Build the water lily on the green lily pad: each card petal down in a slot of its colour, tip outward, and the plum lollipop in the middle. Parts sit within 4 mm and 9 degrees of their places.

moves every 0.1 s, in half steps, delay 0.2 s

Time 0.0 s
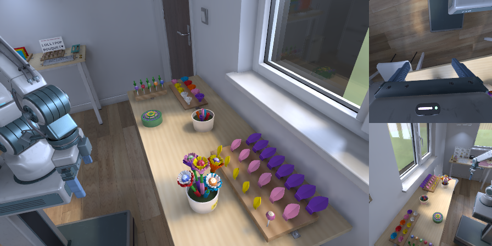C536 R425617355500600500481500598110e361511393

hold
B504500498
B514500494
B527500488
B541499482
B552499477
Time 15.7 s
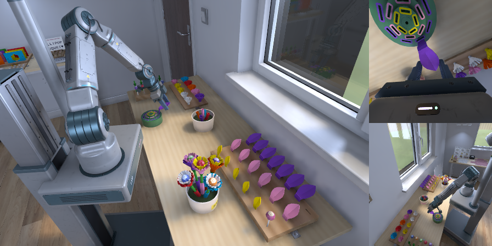C536 R463665517536593510507486599044e403543471

R497508499501500497500
R497506497502500495500
R497506499504500494500
R499506498503500492500
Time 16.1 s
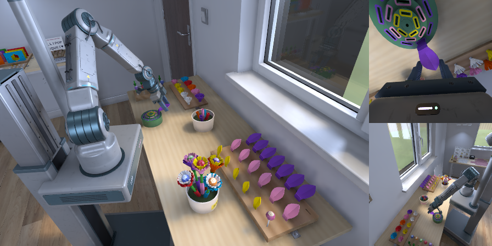C536 R463667517537592511507486599044e402544472

R499506498
R497504499502500495500
R498502501
hold
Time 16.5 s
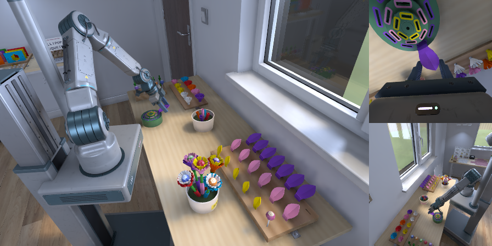C536 R462668517541590512506484599044e398546473

R500500500
hold
R502500499500500500506
hold
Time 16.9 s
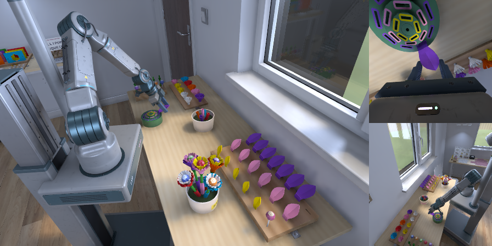C536 R462668517542590513506483598044e396547473

hold
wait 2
R499496498
R499490498
R500474500
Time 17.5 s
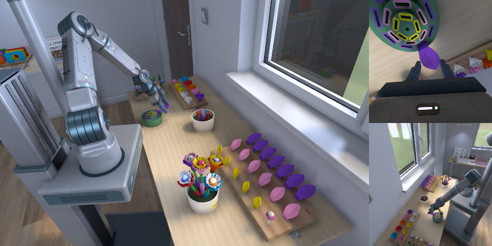C536 R462669517542590513506483598050e397547473

R500456500
R501440497
R507432491
R524442470
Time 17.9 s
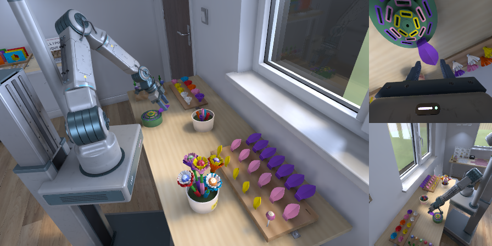C536 R462665517542590513506483598050e396544471

R545458448
R569478422498502501500
R584492402
R592498390
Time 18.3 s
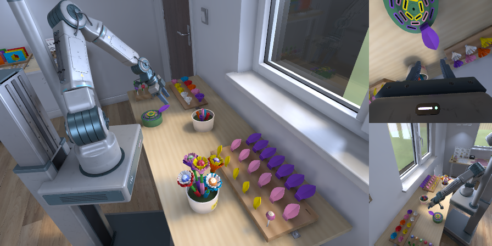C536 R467652511542590513506483598050e398535463

R595498387
R595500387498500501500
R596500389
R591500393
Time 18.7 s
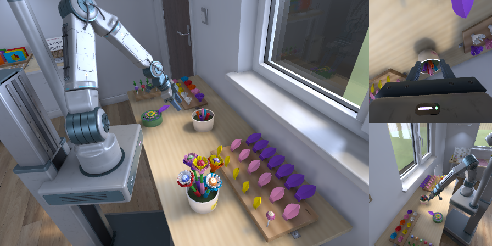C536 R485651490542590512506484598050e416528455

R587500395
R584500398
R585500400498500501500
R585498400
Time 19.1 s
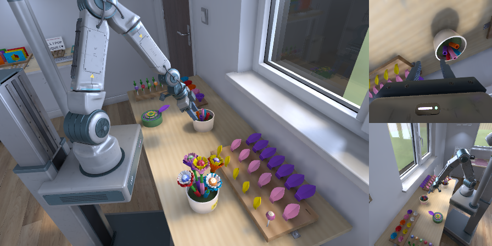C536 R502651471541590512506484599050e436524443

R586498402
R585500400
R588500396501500502500
R590500391
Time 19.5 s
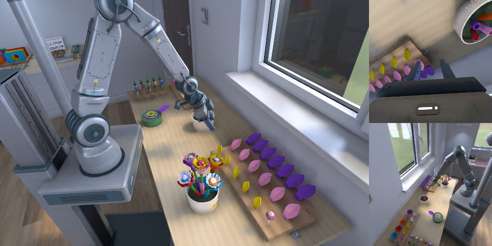C536 R522650448541590511506485599050e453523426

R593498388
R595500387
R597500386498502501500
R596500384
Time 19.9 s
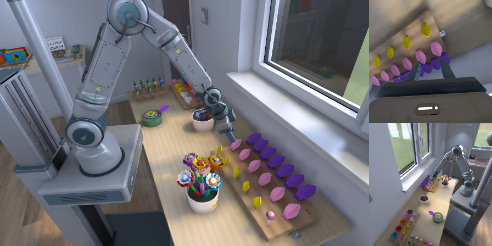C536 R541650426540591512505485599050e466527405

R595500387
R595502387
R600510389
R602522394
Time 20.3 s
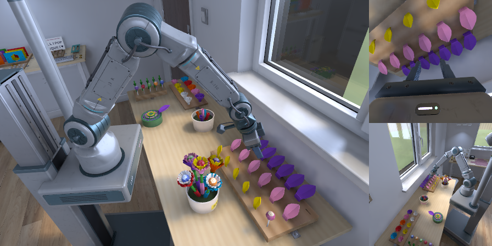C536 R561650403540591510506486599050e475535386

R601538406498500501500
R593550423
R574554448
R551550471499500498500
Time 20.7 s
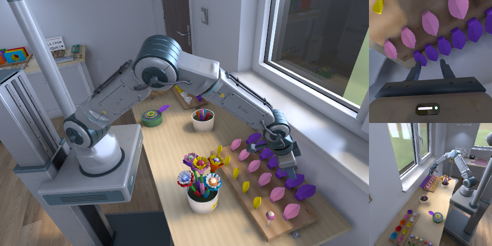C536 R582654381540591510506486599050e486551372

R529538492
R516528502
R508514503
R503506501
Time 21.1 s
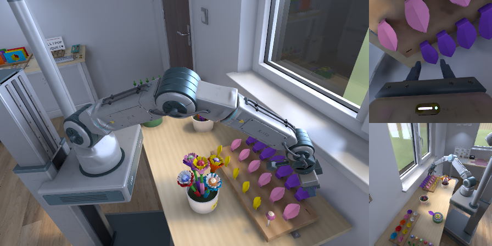C536 R593664373539591510506486599050e494566368

hold
hold
R501500502
hold
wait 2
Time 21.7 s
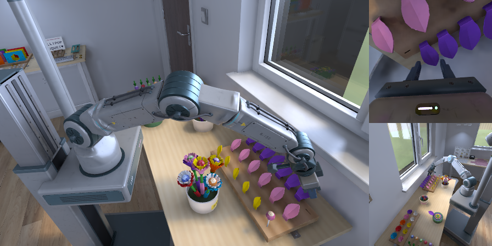C536 R595666374540591510506487599050e495568369

R501502502
R501506502
R505514502
R508520503
R509522505500498500500
R508520503
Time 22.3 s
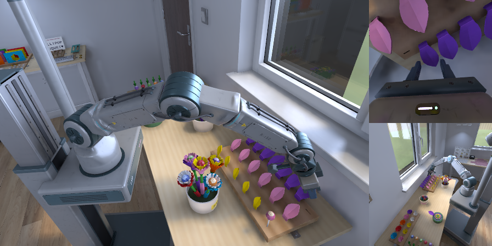C536 R595667374540591510506487599050e496569369

R507512501
R503508501
hold
hold
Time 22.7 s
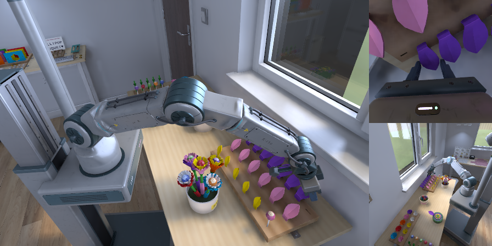C536 R597672375540591510505487599050e498573369

hold
R500498500502500499494
hold
R501500502500500500500
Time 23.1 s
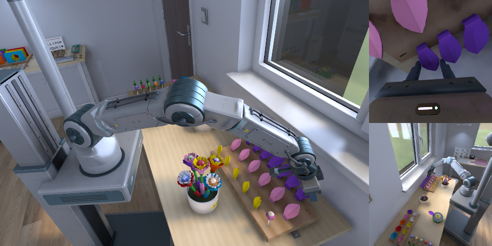C536 R597672375540591510505487599049e498573369

hold
hold
hold
hold
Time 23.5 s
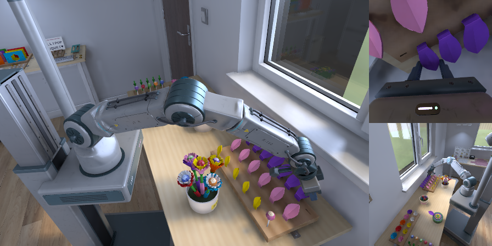C536 R597672375540591510505486599045e498573369

Re498504490
hold
Re495506485
hold
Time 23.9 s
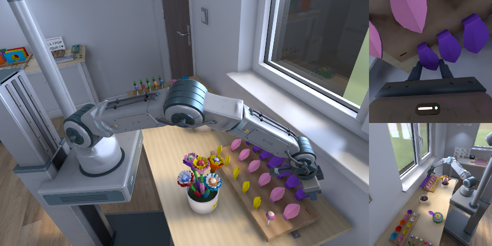C536 R597672375540591510505486599044e497574369

hold
hold
R500498500
R500494500
R500484500
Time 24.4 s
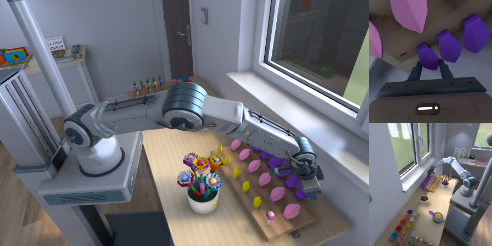C536 R597672375540591510505486599044e497574367

R500474500
R492458497
R483444496500498500500
R469432498500492500500
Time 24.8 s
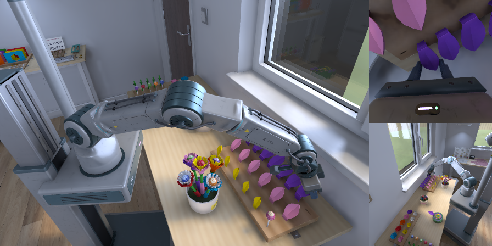C536 R597669375540591510505486599044e496573367

R455428507500482500500
R441432530500460500500
R432444554500436500500
R422466576501414502500
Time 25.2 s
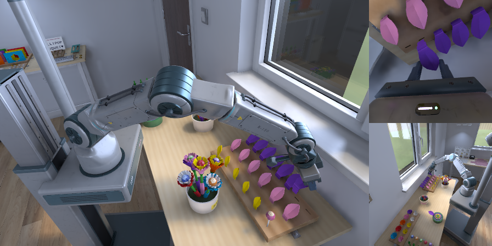C536 R592658375540591512502486599044e490561365

R414486588501402502500
R409498592501396502500
R407500593500394500500e494524466
R405500592501394502500
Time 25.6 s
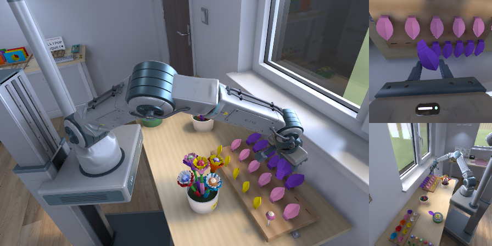C536 R575648389527591531447487584044e481556355

R403502588501394502500
R402502586501394502500
R403500583501396502500
R407500582501396502500
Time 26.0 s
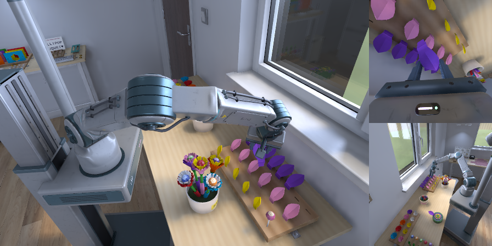C536 R556648407499591541404487526044e481560351

R408500579500396500500e533518536
R409500577500396500500
R408500575500396500500
R411500576500396500500
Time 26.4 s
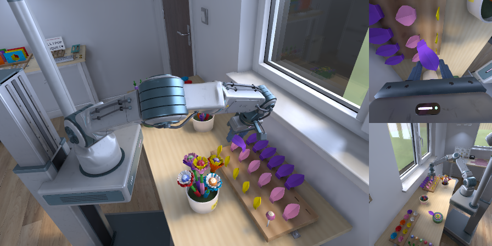C536 R536648424472592529413487453044e487563357

R414500574500396500500
R416500573500396500500e532508580
R419500574500396500500e530510585
R420500576500398500500e526508591
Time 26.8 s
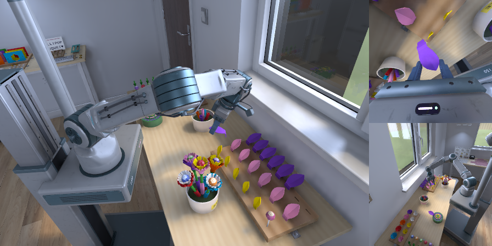C536 R520648438461592505459488410044e493564370

R422500576500398500500
R422500576500398500500
R425500578500396500500
R426500580500396500500e502510610
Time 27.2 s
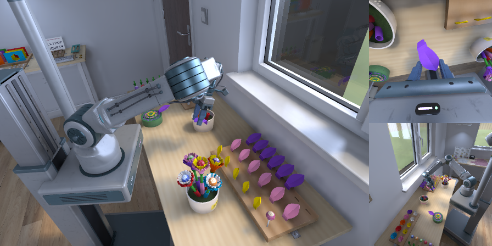C536 R501648455470592474540487409044e499565389

R427500582500398500500e497512608
R427500584501398502500e490512607
R426502585501398502500e481508606
R426512587502398499500e477514602
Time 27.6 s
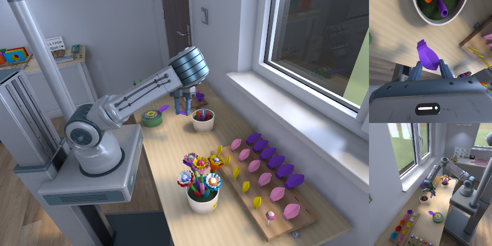C536 R485648472497592460591487461044e500567411

R428522586502402499500e475520598
R437536575501414502500e479528583
R448544560501430502500e497568564
R466542537502456499500e527638536
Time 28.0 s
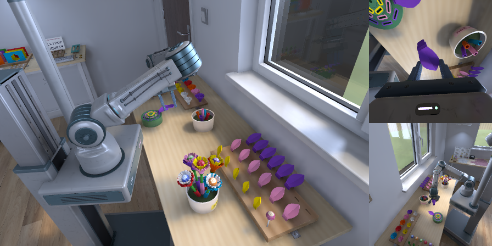C536 R470650489524592469594487532044e495570433

R486528517502480499500e534662513
R500514504e524616496
R504504498e510552493
R502500499500502500500
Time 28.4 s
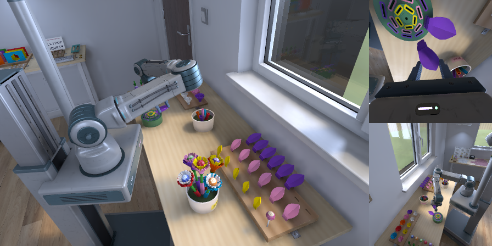C536 R462658498533592479577487562044e498593442

R500500500500502500500
hold
R499500498
hold
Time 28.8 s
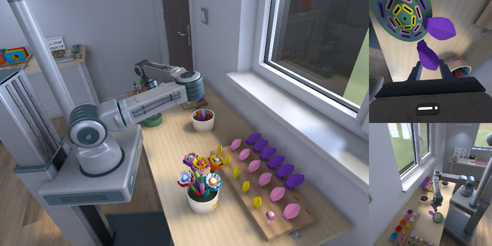C536 R463659498533592479577487562044e499599442

hold
R499498498500502500500e501490497
R496494495500506500500e496474502
R486482489500520500500e493452503
R474472481500536500500e485422505
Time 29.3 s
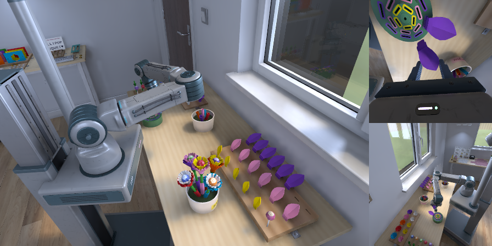C536 R462659498533592479578487562044e499598442

R460464469500556500500e475394502
R451460462499570503500e472392495
R448470461499572503500e482434493
R453490466499566503500e496478491
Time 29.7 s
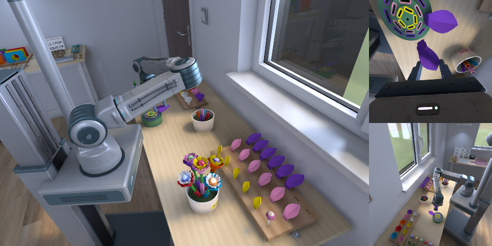C536 R459655495529592473587486547044e496584443

R465518476501548502500e505508496
R480538485500528500500e507520501
R491548493500514500500
R497548499
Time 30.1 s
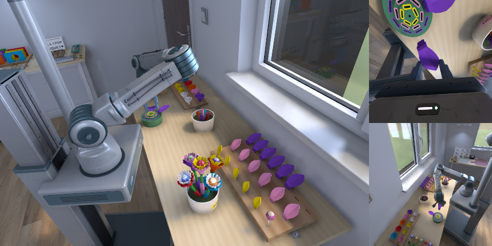C536 R449651488512592463599488501044e494575441

R500538500
R500526500
R500516500
R500508500
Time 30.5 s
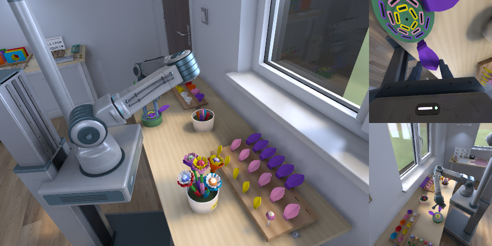C536 R447661487508592462599488492044e495580443

hold
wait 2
R500500500
R500502500501498497500
R501506502502498495500
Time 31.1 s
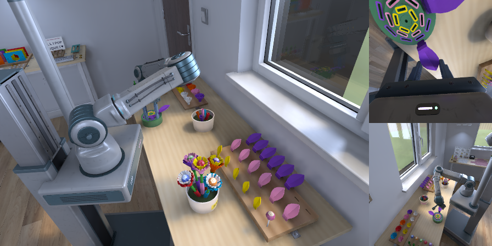C536 R447663487508592463599488492044e495581443

R499506503502498495500
R499508503
R499508503
R499510503
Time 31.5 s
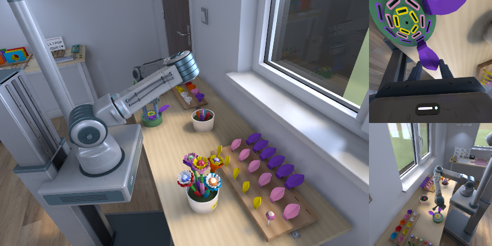C536 R447664487512592464599485493044e494581444

R499510503
R499508503499500498500
R499506503497500497500
R499506503494500496500
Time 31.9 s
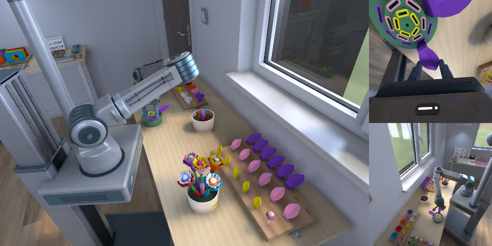C536 R447666488512592463599485493044e494582445

R499506503492500497500
R499506503493500499500
R499506503495500498500
hold
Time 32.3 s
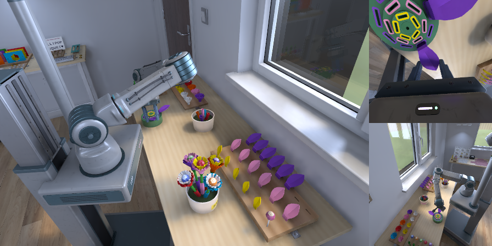C536 R446668489514590459598482494044e492583449

hold
hold
R499500498500500500506
hold
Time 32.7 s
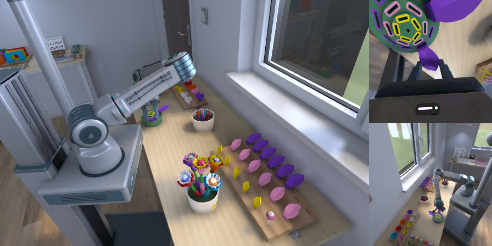C536 R446668489514590458598481494044e492584450

hold
hold
R500498500
R500496500e505506496
R500486500
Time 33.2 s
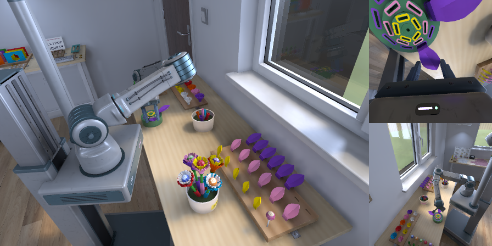C536 R446668489514590458598481494050e492584450

R502474499
R502458499500502500500
R502448499
R509450492500512500500
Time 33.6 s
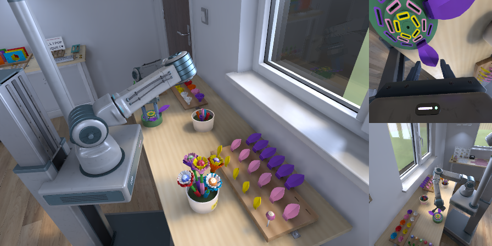C536 R446664489514590458598482494050e492583450

R523460477500526500500
R546474456501550502500e536484421
R569488437501576502500e549490383
R586498426501596502500e550492354
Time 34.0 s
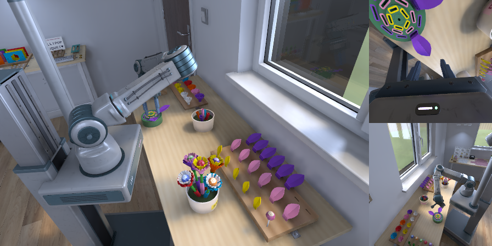C536 R450655486509590457597482481050e493576444

R592500421501604502500e538488337
R594500420501606502500e523488331
R597500421500608500500e506488334
R599500422502608499500e490488336
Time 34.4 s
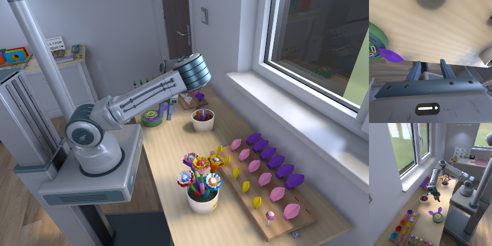C536 R467654471478590462563483424050e502574416

R603500425502606499500e477488346
R604500424502606499500e465490360
R607502425500608500500
R608500427500608500500
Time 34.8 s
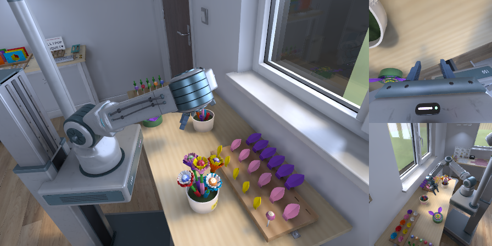C536 R486654457459590486501485401050e501572382

R611500425499606498500
R614500426501606497500e449486418
R615502424501608497500e450488430
R616502421499608498500e452482445
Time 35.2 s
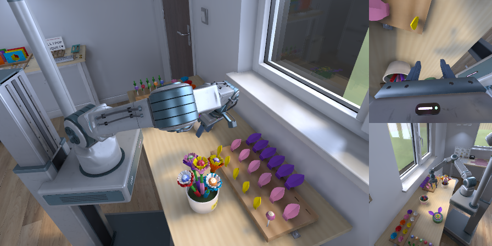C536 R511654439463590522425485436050e491569359

R618500420499606498500
R619500418499606498500
R618500416500608500500
R619500413498608501500
